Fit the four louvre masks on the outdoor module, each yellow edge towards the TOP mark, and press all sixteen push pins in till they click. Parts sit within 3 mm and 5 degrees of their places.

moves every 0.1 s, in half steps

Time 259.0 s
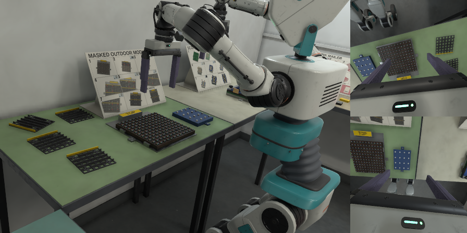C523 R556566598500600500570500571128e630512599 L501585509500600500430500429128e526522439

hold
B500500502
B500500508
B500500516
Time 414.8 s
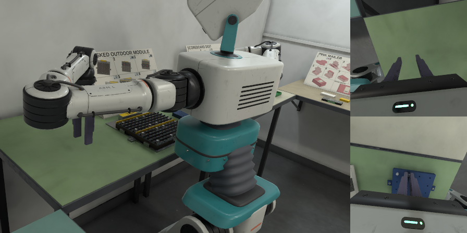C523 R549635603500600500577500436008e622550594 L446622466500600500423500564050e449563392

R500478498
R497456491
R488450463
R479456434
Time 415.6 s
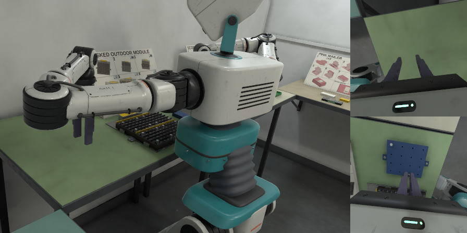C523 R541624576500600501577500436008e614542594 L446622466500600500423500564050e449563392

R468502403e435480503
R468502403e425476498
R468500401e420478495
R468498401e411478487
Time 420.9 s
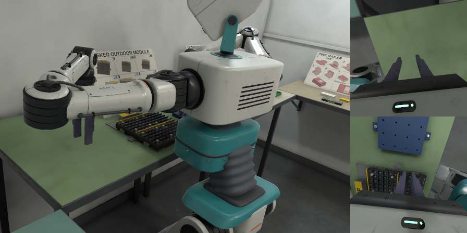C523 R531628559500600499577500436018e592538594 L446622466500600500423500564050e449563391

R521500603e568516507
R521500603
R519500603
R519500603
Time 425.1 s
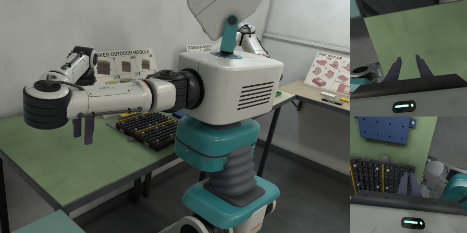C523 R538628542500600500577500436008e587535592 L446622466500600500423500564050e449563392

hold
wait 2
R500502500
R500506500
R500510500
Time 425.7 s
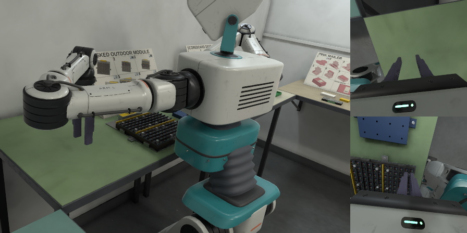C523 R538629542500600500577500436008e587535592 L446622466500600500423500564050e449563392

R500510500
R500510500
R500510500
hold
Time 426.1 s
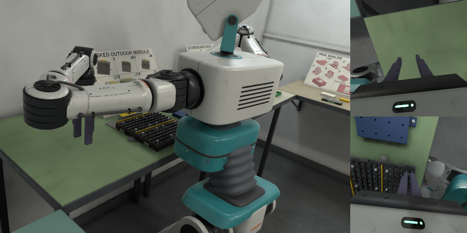C523 R537631542500600500577500436008e586537593 L446622466500600500423500564050e449563392

hold
hold
R500506500
R500512500
R500516500
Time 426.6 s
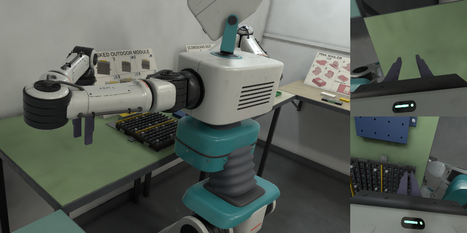C523 R537632542500600500577500436008e585537593 L446622466500600500423500564050e449563392

R500516500
R500518500
R500518500
hold
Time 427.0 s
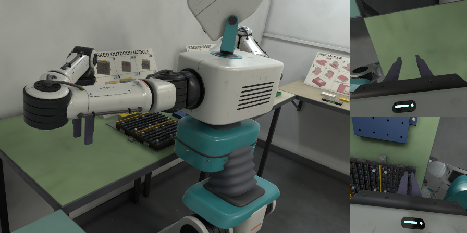C523 R538634542500600500577500436008e585538593 L446622466500600500423500564050e449563392

R500510500
R500504500
R502498500500500500510
R502498500500500500504
hold
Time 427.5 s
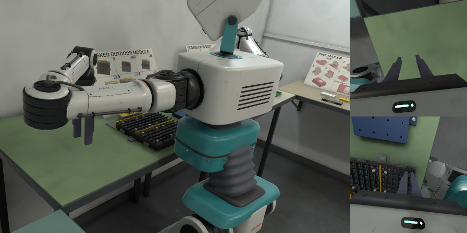C523 R538634542500600500577500436015e585538593 L446622466500600500423500564050e449563391

R498498502
hold
hold
hold
hold
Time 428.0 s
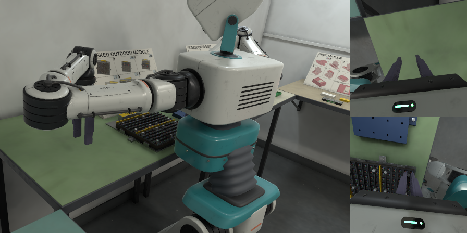C523 R538634542500600500577500436012e585538593 L446622466500600500423500564050e449563392

R498476498e505480493
R495448493500500500540e508464487
R482430477500500500540
R466424460500500500540
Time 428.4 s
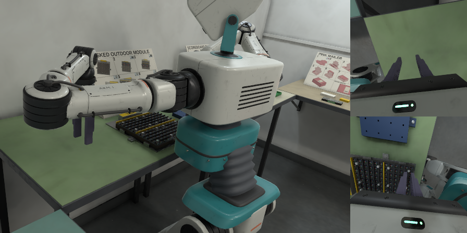C523 R536624540500600500577500436012e585532591 L446621466500600500423500564050e449563392

R452428447500500500540
R448436438500500500540
R448442436500500498530
R451446441e445466454
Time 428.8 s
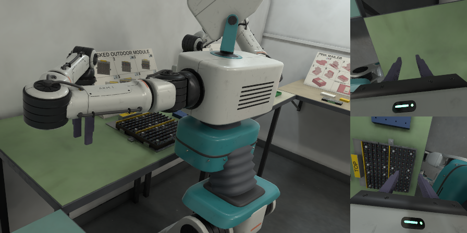C523 R525609527500600501577500436078e572523582 L446622466500600500423500564050e449563392

R463460455e465476466
R476474472498500502500e479486478
R485484483
R491490492
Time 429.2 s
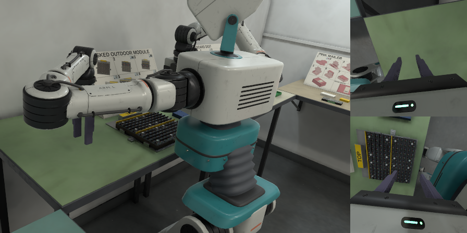C523 R519602519500600500577500436080e566519576 L446621466500600500423500564050e449563392

R496496497
hold
hold
hold
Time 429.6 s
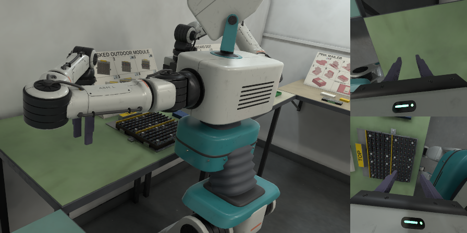C523 R518602519500600500577500436080e566519576 L446622466500600500423500564050e449563392

hold
hold
hold
hold
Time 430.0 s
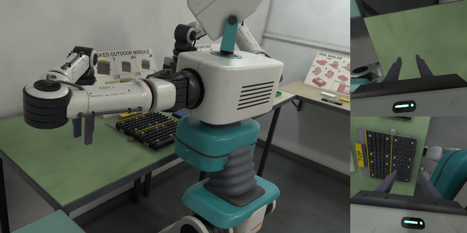C523 R518602519500600500577500436080e566519576 L446622466500600500423500564050e449563391

done
